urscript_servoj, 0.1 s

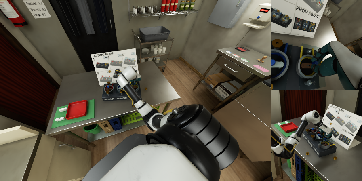R joints 19 13 99 -18 -97 53, 478 -392 127, 0 0 -100, 50 -87 0, 5, tips 15 36 124, 24 55 125, 6 56 125, -10 40 61, -21 39 55. Torso joints 444. Base. Head -40 50. Camera 51 -54 682, 49 -41 -77, -64 -77 0
servoj([0.3281, 0.2311, 1.7241, -0.3204, -1.6890, 0.9186])
rq_move(242)
set_thumb([0.015, 0.036, 0.124])
set_index([0.024, 0.055, 0.125])
set_middle([0.006, 0.056, 0.125])
set_ring([-0.010, 0.040, 0.061])
set_little([-0.021, 0.039, 0.055])
set_torso([0.444])
set_base([0.000, 0.000, 0.0000])
set_head([-0.6980, 0.8715])

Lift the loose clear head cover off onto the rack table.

servoj([0.3463, 0.2364, 1.7409, -0.3162, -1.7220, 0.9036])
rq_move(255)
set_thumb([0.016, 0.047, 0.121])
set_index([0.023, 0.050, 0.124])
set_middle([0.006, 0.052, 0.123])
set_ring([-0.010, 0.040, 0.059])
set_little([-0.021, 0.039, 0.054])
set_base([0.000, 0.000, 0.0002])
